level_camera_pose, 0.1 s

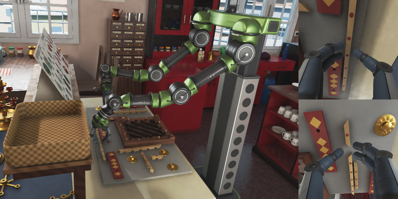R -238 719 1627, 0 100 0, -31 0 95, 19, tips 0 -18 145, 12 18 147, -12 17 147. L -207 751 1217, 0 100 0, -95 0 -31, 19, tips 0 19 145, 12 -17 147, -12 -18 146. Base. Camera 808, 3 37 93, 100 -8 0
R440680657500600500469500595019t500500500i500500500m500500500 L448688554500600500405500469019t500500500i500500500m500500500 B500500500

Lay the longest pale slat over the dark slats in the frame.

L448689554500600500405500469019t500499500
